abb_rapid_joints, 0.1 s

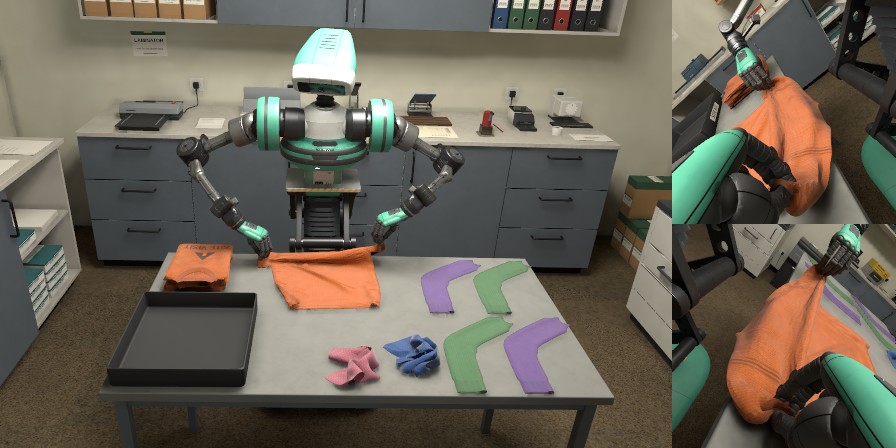R joints -18 67 -7 119 97 -57 -71, 296 -226 27, 1 10 -99, 10 99 10, 0, tips 16 47 121, 23 61 126, 3 59 126, -13 52 122, -28 54 109. L joints -10 62 -3 124 98 -69 -67, 302 200 88, 1 -14 -99, 1 99 -14, 0, tips 13 -50 119, 21 -59 125, 4 -60 126, -13 -53 122, -28 -55 109. Torso joints 317. Base. Camera 2068 -86 1012, -90 6 -44, 5 100 3
T_ROB_R: MoveAbsJ [-17.5,66.5,-6.7,119.1,97.2,-56.9,-71.1], vmax, fine, tool0;
T_ROB_R: g_MoveTo 0.0;
T_ROB_R: Set_thumb [16.4,46.7,121.3];
T_ROB_R: Set_index [22.9,61.2,126.3];
T_ROB_R: Set_middle [3.3,59.1,125.8];
T_ROB_R: Set_ring [-12.6,51.8,121.6];
T_ROB_R: Set_little [-28.1,53.9,109.0];
T_ROB_L: MoveAbsJ [-10.4,62.2,-3.4,123.9,97.9,-69.2,-66.7], vmax, fine, tool0;
T_ROB_L: g_MoveTo 0.0;
T_ROB_L: Set_thumb [12.8,-50.0,119.2];
T_ROB_L: Set_index [21.1,-58.6,125.2];
T_ROB_L: Set_middle [3.6,-60.3,125.6];
T_ROB_L: Set_ring [-12.7,-53.2,121.8];
T_ROB_L: Set_little [-27.9,-54.7,109.2];
Set_torso [316.9];
Set_base [0.0,0.0,0.0];

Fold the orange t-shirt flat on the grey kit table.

T_ROB_R: Set_thumb [18.7,67.0,110.5];
T_ROB_R: Set_index [20.2,40.6,118.2];
T_ROB_R: Set_middle [4.1,49.8,121.1];
T_ROB_R: Set_ring [-12.8,52.2,121.9];
T_ROB_R: Set_little [-28.0,53.9,109.0];
T_ROB_L: MoveAbsJ [-4.8,62.2,-7.0,126.8,95.7,-70.0,-60.3], vmax, fine, tool0;
T_ROB_L: Set_thumb [18.6,-65.2,111.1];
T_ROB_L: Set_index [19.9,-41.7,118.2];
T_ROB_L: Set_middle [4.1,-51.0,121.4];
T_ROB_L: Set_ring [-12.6,-53.6,121.5];
T_ROB_L: Set_little [-27.8,-55.1,109.2];
Set_base [0.1,0.0,0.0];
